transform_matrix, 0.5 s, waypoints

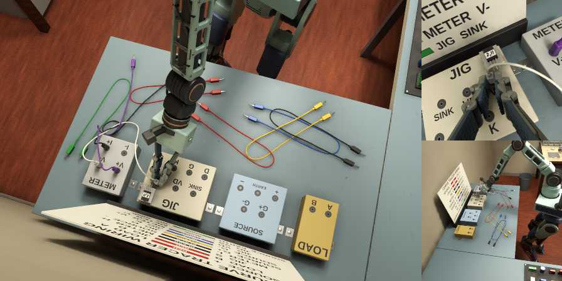R 669 118 878, 64 9 -77, 13 -99 0, 11. Base. Camera 729 342 1772, -23 -18 -95, -58 81 -1
matrix: 0.761 0.133 0.636 0.669 0.100 -0.991 0.087 0.118 0.641 -0.002 -0.767 0.878; gripper: 0.011
base: 0.000 0.000 0.000

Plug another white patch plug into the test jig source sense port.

matrix: 0.760 0.132 0.636 0.669 0.100 -0.991 0.086 0.117 0.642 -0.002 -0.767 0.880; gripper: 0.027
